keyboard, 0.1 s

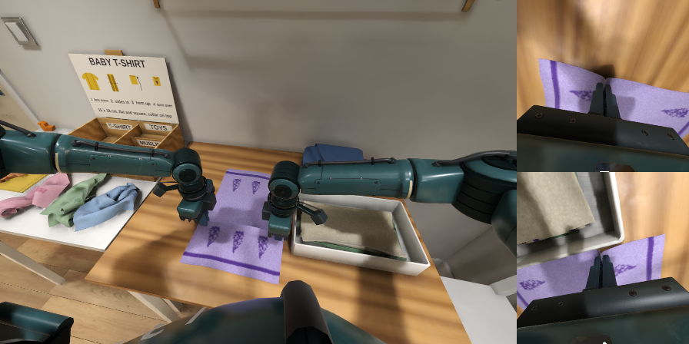R 56 486 287, 0 100 1, -22 1 -98, 2. L -156 488 333, 0 100 1, 22 -1 98, 2. Base. Head 10 42. Camera 1298, 0 67 74, 100 0 0

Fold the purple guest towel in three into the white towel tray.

R> d1 r17 w2 i1 x2 L> r16 w1 i1 x1
